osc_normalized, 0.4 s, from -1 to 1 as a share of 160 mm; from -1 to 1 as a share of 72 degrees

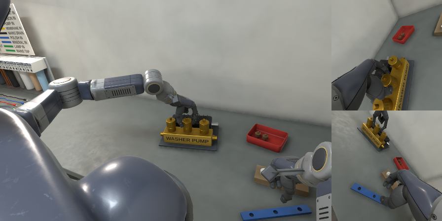R 447 -339 95, 0 0 -100, 84 54 0, 28, tips 15 26 125, 24 68 126, 7 69 126, -10 41 66, -22 39 59. L 617 27 103, 0 0 -100, -88 47 0, 31, tips 14 -25 124, 24 -70 125, 6 -70 125, -10 -41 58, -21 -40 52. Base. Camera -1 -334 594, 69 51 -51, 54 -84 -11

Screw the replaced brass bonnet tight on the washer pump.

[0.000, 0.000, 0.000, 0.000, 0.000, 0.000, 0.42, 0.000, 0.000, 0.000, 0.000, 0.000, 0.000, 0.000, 0.000, 0.000, 0.000, 0.000, 0.000, 0.000, 0.000, 0.000, 0.003, 0.000, 0.002, -0.004, 0.000, -0.473, 0.67, 0.003, 0.006, 0.000, 0.001, -0.006, 0.001, 0.000, 0.000, 0.000, -0.006, -0.006, -0.006, 0.000, 0.000, 0.000, 0.000, 0.000, 0.000]
